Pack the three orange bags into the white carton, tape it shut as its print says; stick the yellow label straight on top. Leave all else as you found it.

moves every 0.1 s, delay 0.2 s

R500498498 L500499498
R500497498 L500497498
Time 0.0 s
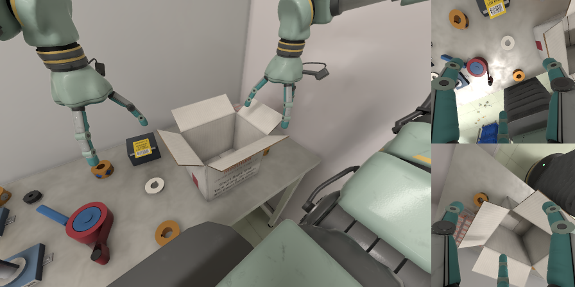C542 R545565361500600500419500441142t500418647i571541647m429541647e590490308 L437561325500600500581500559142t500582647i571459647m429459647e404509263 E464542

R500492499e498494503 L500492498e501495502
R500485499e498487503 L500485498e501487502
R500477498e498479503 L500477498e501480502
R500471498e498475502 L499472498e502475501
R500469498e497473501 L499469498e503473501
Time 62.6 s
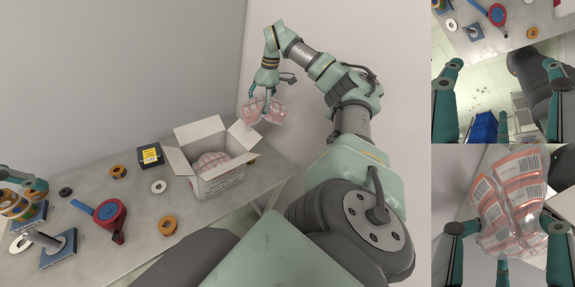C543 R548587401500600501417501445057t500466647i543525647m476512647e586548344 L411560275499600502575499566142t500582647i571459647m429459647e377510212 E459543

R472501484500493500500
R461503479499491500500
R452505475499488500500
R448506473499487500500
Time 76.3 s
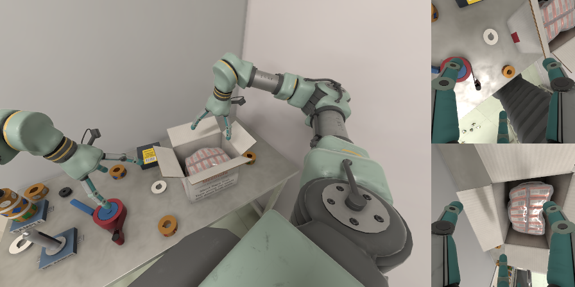C543 R500599385477595523484519403142t500417646i571541646m429541647e581556348 L425609327535592518581461544142t500582647i571459647m429459647e382554250 E459543

R522488515511483507500
R522488515511483507500
R521490515511483507500
R521493516511483507500
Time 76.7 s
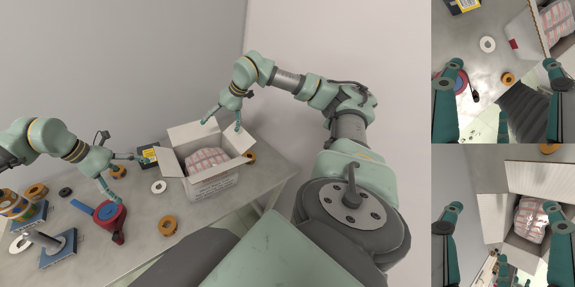C543 R508595391464589528503531405142t500417646i571541647m429541647e592555341 L426613331538591519580458542142t500582647i571459647m429459647e383557252 E459543

R519496514510485507500
R515498511508488505500
R510499507506492503500
hold
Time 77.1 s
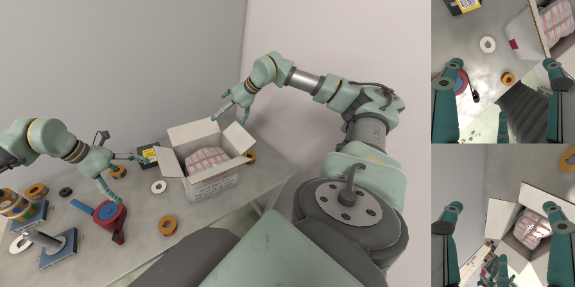C543 R514593397451581531518544412142t500417646i571541647m429541647e599554335 L425613331537591520580458542142t500582647i571459647m429459647e383557252 E459543

hold
hold
hold
hold
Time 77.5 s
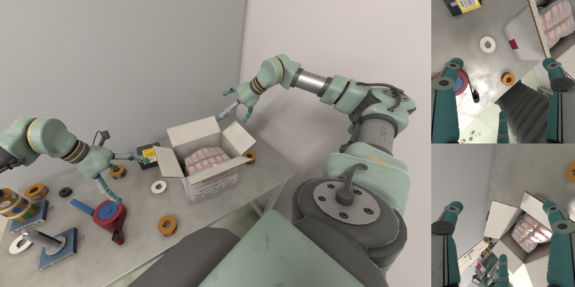C543 R516593399448579531522548415142t500417646i571541647m429541647e600554334 L425613331538591520580458542142t500582647i571459647m429459647e383557252 E459543

hold
hold
R501498499 L501498499
hold
L501498499
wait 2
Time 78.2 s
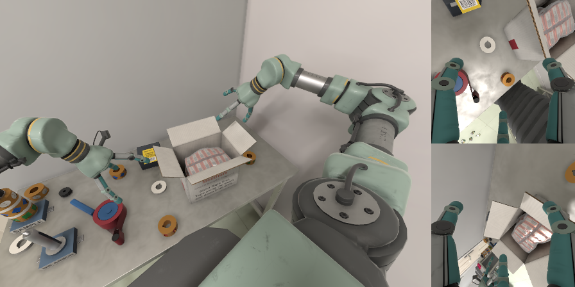C543 R516593399448579531522548415142t500417646i571541647m429541647e600554334 L426613332537591520580458542142t500582647i571459647m429459647e383557252 E459543

R502506499 L500506500
R503515500 L501516502500501500500
R505526501500501500500 L501528505
R505529502 L503531508500502500500
R497520498 L511520510
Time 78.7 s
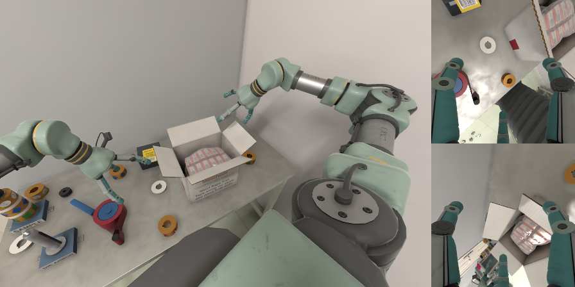C543 R517598400448579531522548415142t500417646i571541647m429541647e601554334 L426618333538591519581458541142t500582647i571459647m429459647e385560253 E459543

R487506493 L520501512
R479490487 L527484512
R476480485 L530477511
R472477483 L535479509
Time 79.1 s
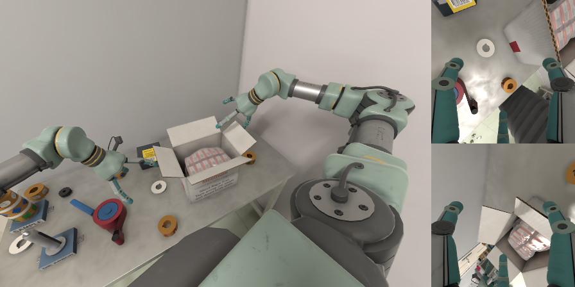C543 R515603399448579531521548415142t500417646i571541646m429541647e600555334 L430623337538591518581458540142t500582647i571459647m429459647e388563257 E459543

R469481483 L538484507
R467488482i496502501 L541492507
R465495481500501500500 L541500506t500503499
R465502481501501499500i495502502e478504517 L541508505
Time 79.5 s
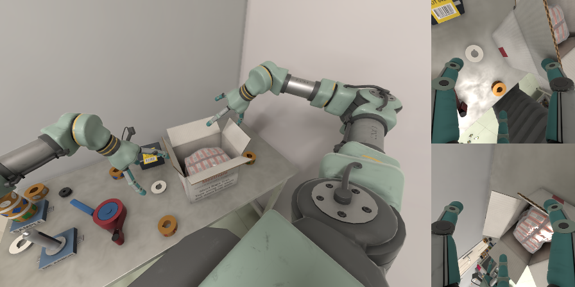C543 R504596393448580532521548415142t500417646i574540646m429541647e595556338 L444616341538591519581458540142t500580647i571459647m429459647e395559264 E459543

R467508482502500497500i495502502 L538515504
R469514483503500495500 L533523504t500503499
R472520484504500492500i495501501 L526529503
R475525486506500489500 L518530502t500502499
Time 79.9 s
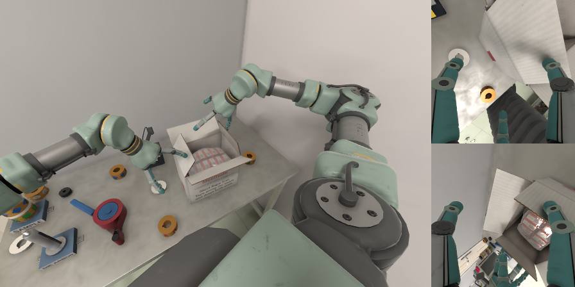C543 R492599388452581534523549416142t500417646i571541647m429541647e587558344 L458621343538591519581458540142t500582647i571459647m429459647e402562270 E459543

R478529488507500487500 L509526501
R483532490508500486500 L504517499
R489533493508500485500i498501501 L501509498
R494528496507500487500 Lt500499501
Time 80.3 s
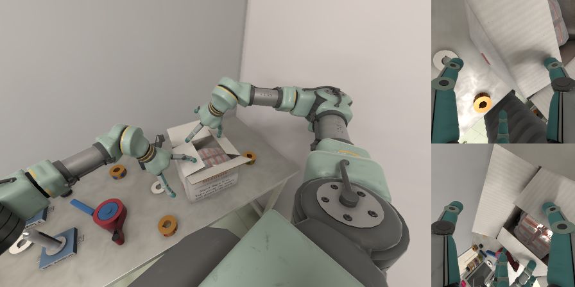C543 R485607384463584539530551419142t500417646i570541647m429541647e578560349 L463629345539590519581457540142t500584646i571459647m429459647e406567272 E459543

R498521497505500490500i500501500 L501500498t500498501
R500512499 L501494496t500497501
Ri502501499 L501486493t500497501
L499472488
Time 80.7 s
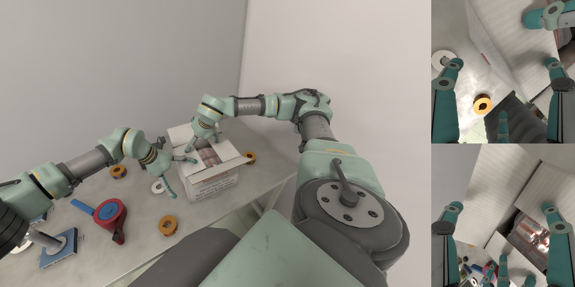C543 R484617383476586545538551423142t500418646i568541648m429541647e569563353 L463631345539590519581457540142t500584646i571459647m429459647e407569272 E459543

Ri504501498 L500462482
Ri504502498m501501500 L504461472
Ri504502498 L512467462
Ri504502499m501501500 L517477454
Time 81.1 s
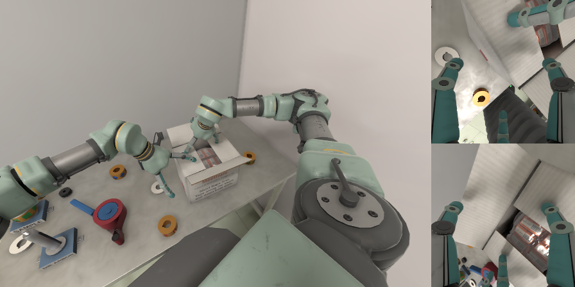C543 R483617383476586545538551423142t500418646i569540647m428540647e567564353 L464619339538591519581458540142t500582647i571459647m429459647e401561269 E459543

L521485450e484495487
Ri503502499 L522490450e487499489
L521493453e490501491
L516494463
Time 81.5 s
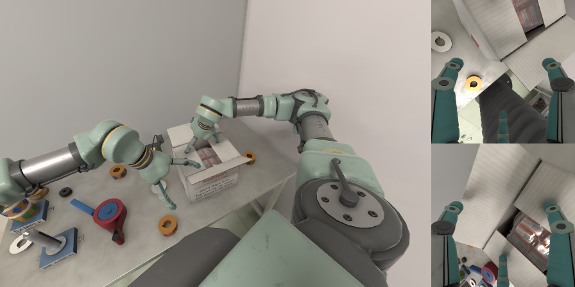C543 R483617383476586545538551423142t500418646i572541647m429541647e567564354 L471613322538591519581458540142t500581647i571459647m429459647e395557265 E459543

L511495474
Ri501502499 L506498485
Rm501501500
hold
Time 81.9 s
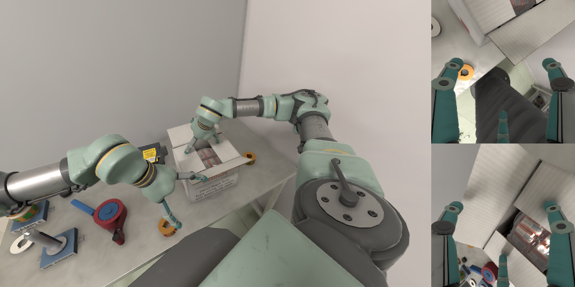C543 R483617383476586545538551423142t500418646i572541647m429541647e567564354 L475612312538591519581458540142t500581647i571459647m429459647e394558263 E459543

Ri500502499m501502500
hold
L500500499
Rm502502500 L500507499
L500516499
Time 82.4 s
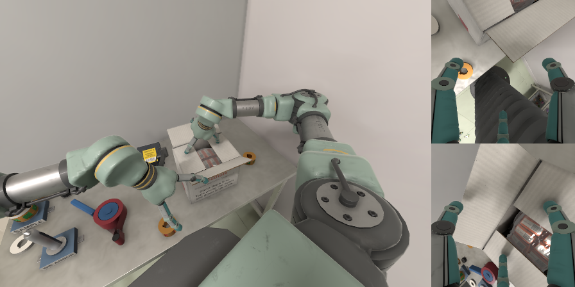C543 R483618383476586545538551423142t500418646i572541646m428541646e567564353 L475612311538591519581458540142t500581647i571459647m429459647e393558263 E459543

Ri499502500 L500527499
L499532501
L495521509
L491504518
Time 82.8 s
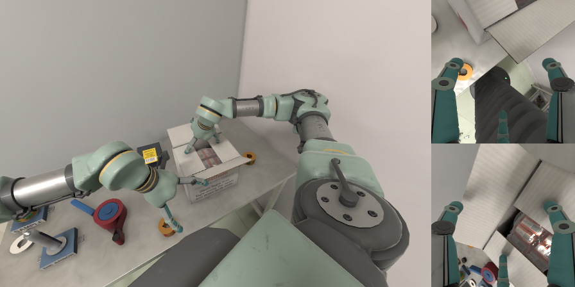C543 R483618383476586545538551423142t500417646i572541646m429541646e567564354 L475619312538591519581458540142t500581647i571459647m429459647e394563263 E459543

Rm502501501 L487487525500500500500
Ri498502501 L486478528
L483479531
L482485535
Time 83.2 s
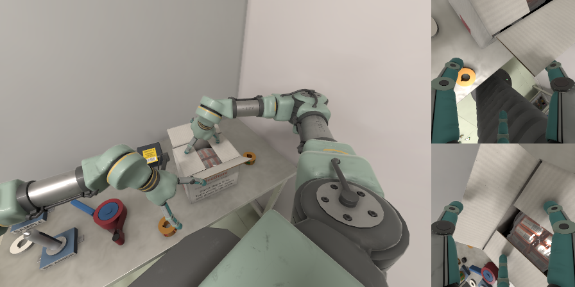C543 R483617383476586545538551423142t500417646i572541646m429541646e567564354 L472620318538591518581458539142t500583646i571459647m429459647e395562264 E459543

L481493537
Ri498502500m503502500 L480501537
L481510535
L483517533t500497501
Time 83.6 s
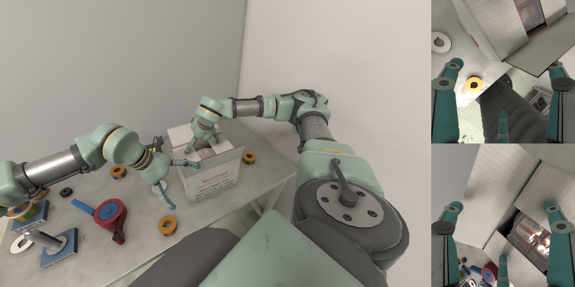C543 R483617383476586546538551423142t500417646i572541647m429541647e567564354 L466615331539590519581457539142t500584646i571459647m429459647e398559267 E459543

Ri497502500 L485525527
L488530521t500496502
L492531514t500495502
Ri497501501m503501501 L496528507t500493503
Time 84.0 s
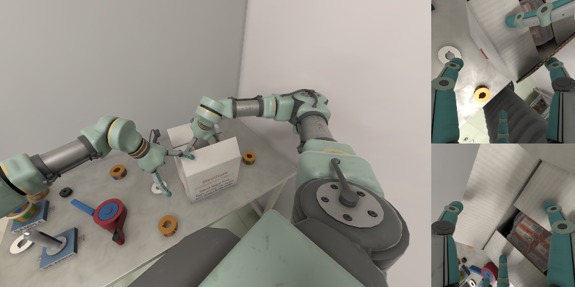C543 R483618383476586545538551423142t500417646i572541646m428541646e567564354 L460621342539590519581457539142t500585645i571459647m429459647e403564270 E459543

R501499502499501498500 L499519502
R499496505496501497500 Lt500492503
R497490511492501495500m504501502 Lt500492503
R494484515489500494500m502500501 Lt500492503
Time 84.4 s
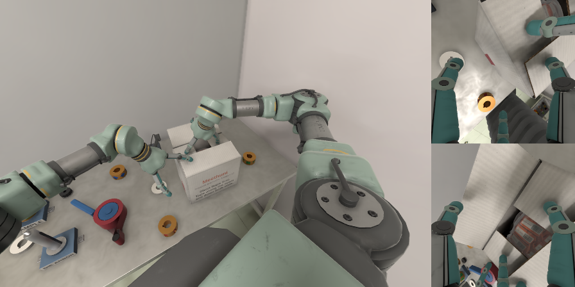C543 R483617383477587545538550422142t500417646i571542646m428542646e566563354 L459630346539590519581456540142t500585646i571459647m429459647e405568271 E459543

R492480518487500493500i501499500m499499500 Lt500492503
R492479517486500492500i502498500 Lt500492503
R493483513488500493500m498499499
R495487508492500495500i501499500 Lt500492503
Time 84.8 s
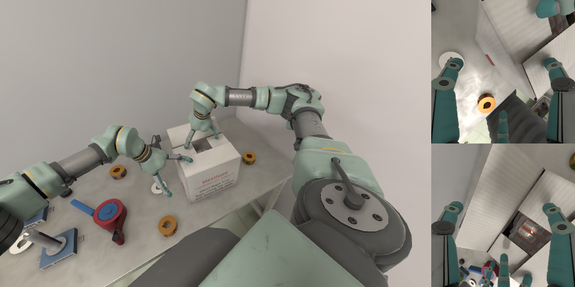C543 R481613389485593532541536416142t500417646i570542647m431542647e558559356 L459630346539590519581457540142t500583646i571459647m429459647e405568271 E459543

R498492503496500498500
hold
hold
hold
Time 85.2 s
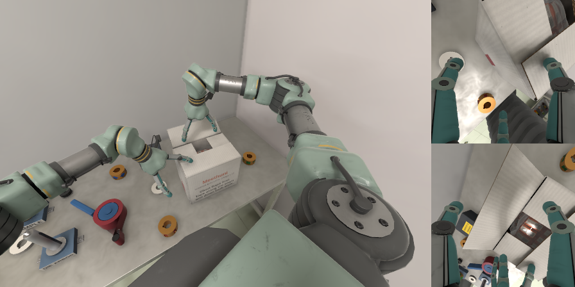C543 R480609392490597522543525413142t500418646i571541647m429541646e553556357 L459630345539590519581457540142t500583647i571459647m429459647e405568271 E459543

hold
R499502499497500498500 Lt500492502
R499506499494500497500
R498512498489500495500
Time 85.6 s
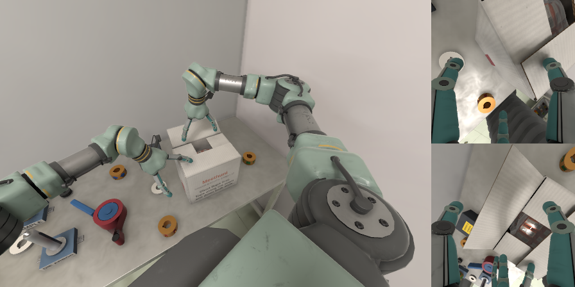C543 R480609392490597522543525413142t500418646i571541647m429541646e553556357 L459630345539590519581457540142t500582647i571459647m429459647e405568271 E459543

R498516497485500493500
R501512490485500493500
R506503483489500495500
R511488476494500497500
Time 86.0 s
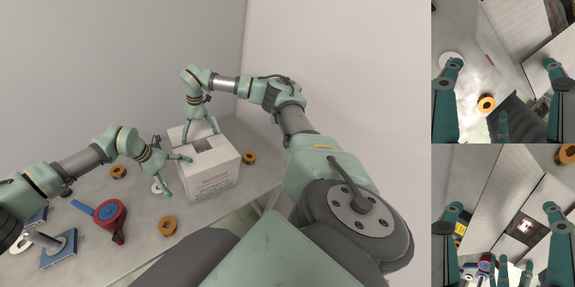C543 R480615390498600505544506410142t500418646i571541647m429541646e546557358 L459630345539590519581457540142t500582646i571459647m429459647e405568271 E459543

R514478472 L500501496
R517475468
R520481465t500503502 Lt500493503
R524489465t500505502
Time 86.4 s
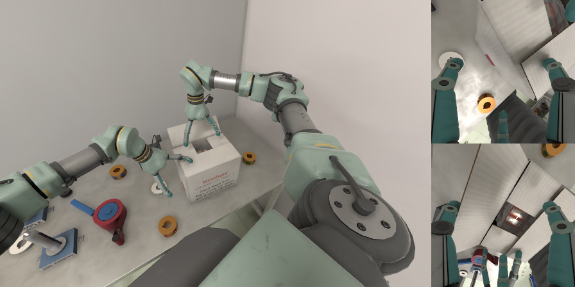C543 R484610382500600501544501410142t500414645i571541647m429541646e551554357 L459630345539590519581457540142t500582646i571459647m429459647e405568271 E459543

R528497466t500507503
R532505469498501499500t500509503
R532511471497501498500t500507503 Lt500492503
R529519475495501498500t500506502
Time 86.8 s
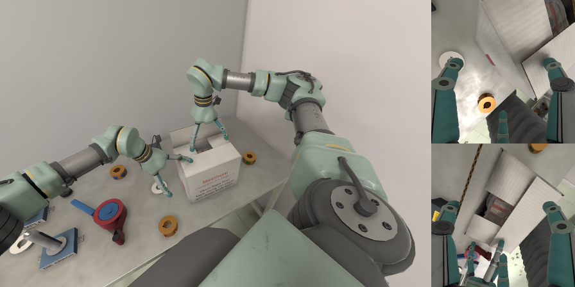C543 R493607370500600501545501410142t500416646i571541647m429541646e562553355 L459630346539590519581457540142t500582647i571459647m429459647e405568271 E459543

R525525479494501497500t500506502
R518528485493501496500
R511526491493501496500 Lt500493502
R506518496t500507503
